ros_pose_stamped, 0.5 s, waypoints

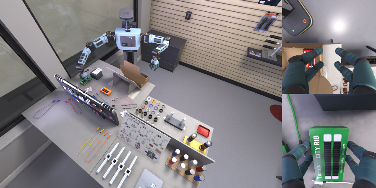R 501 -533 806, 0 0 -100, 51 86 0, 78, tips 19 -48 131, 19 46 132, -19 46 131, -19 -46 131. L 451 338 1001, 0 0 -100, 57 82 0, 26, tips 18 21 130, 19 -21 131, -19 -21 131, -19 21 131. Base. Camera 1583 186 1930, -62 1 -79, -3 100 3
right_pose: {position: {x: 0.5014, y: -0.5333, z: 0.8056}, orientation: {x: -0.266, y: -0.964, z: 0.000, w: 0.002}}
right_gripper: {position: 0.0779}
right_thumb: {thumb_x: 0.0186, thumb_y: -0.0477, thumb_z: 0.1313}
right_index: {index_x: 0.0186, index_y: 0.0464, index_z: 0.1315}
right_middle: {middle_x: -0.0186, middle_y: 0.0461, middle_z: 0.1313}
right_ring: {ring_x: -0.0186, ring_y: -0.0465, ring_z: 0.1315}
left_pose: {position: {x: 0.4512, y: 0.3379, z: 1.0011}, orientation: {x: 0.297, y: 0.955, z: -0.001, w: 0.000}}
left_gripper: {position: 0.0261}
left_thumb: {thumb_x: 0.0185, thumb_y: 0.0212, thumb_z: 0.1304}
left_index: {index_x: 0.0186, index_y: -0.0211, index_z: 0.1309}
left_middle: {middle_x: -0.0186, middle_y: -0.0208, middle_z: 0.1307}
left_ring: {ring_x: -0.0186, ring_y: 0.0208, ring_z: 0.1309}
base: {forward: 0.0000, left: 0.0000, turn_left: 0.000}

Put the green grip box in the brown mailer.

right_pose: {position: {x: 0.5015, y: -0.5330, z: 0.8002}, orientation: {x: -0.267, y: -0.964, z: 0.001, w: 0.000}}
right_gripper: {position: 0.0640}
right_thumb: {thumb_x: 0.0186, thumb_y: -0.0373, thumb_z: 0.1312}
right_index: {index_x: 0.0186, index_y: 0.0382, index_z: 0.1314}
right_middle: {middle_x: -0.0186, middle_y: 0.0371, middle_z: 0.1312}
right_ring: {ring_x: -0.0186, ring_y: -0.0380, ring_z: 0.1314}
left_pose: {position: {x: 0.4510, y: 0.3381, z: 1.0011}, orientation: {x: 0.297, y: 0.955, z: -0.001, w: 0.000}}
left_gripper: {position: 0.0259}
left_thumb: {thumb_x: 0.0185, thumb_y: 0.0210, thumb_z: 0.1304}
left_index: {index_x: 0.0186, index_y: -0.0216, index_z: 0.1306}
left_middle: {middle_x: -0.0186, middle_y: -0.0209, middle_z: 0.1307}
left_ring: {ring_x: -0.0186, ring_y: 0.0217, ring_z: 0.1310}
base: {forward: -0.0001, left: 0.0002, turn_left: 0.000}
